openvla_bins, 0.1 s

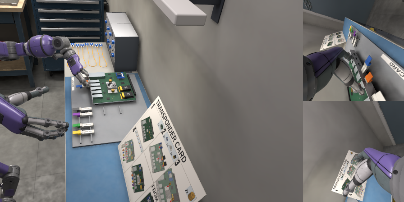R -240 16 589, 68 -13 72, 53 76 -37, 96, tips 15 -12 123, 21 106 124, 4 106 125, -13 107 122. L -345 -115 1285, 52 55 66, -27 -63 73, 96, tips 15 12 123, 23 -104 125, 6 -106 126, -10 -40 65. Base. Camera 815, 11 -78 -61

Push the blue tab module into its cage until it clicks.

128 128 128 128 128 128 255 128 128 128 128 128 128 128 128 128 128 128 128 127 128 127 126 115 124 239 128 128 128 128 129 128 128 129 128 128 128 128 128 128 128
